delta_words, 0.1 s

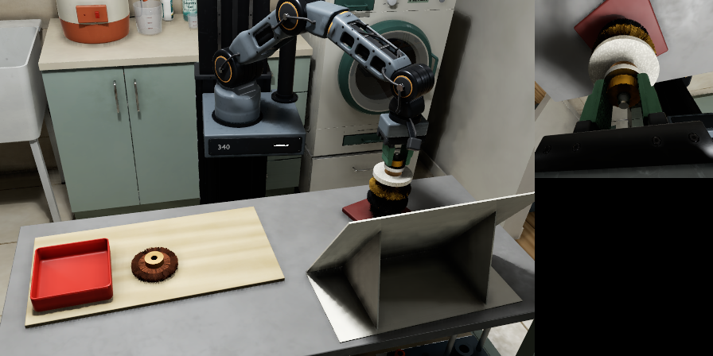R 326 628 1020, 0 100 0, -98 0 -18, 33. Camera 814, 2 57 82, 100 -4 0

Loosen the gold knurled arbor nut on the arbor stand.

R near 1 ccw 3 close 32
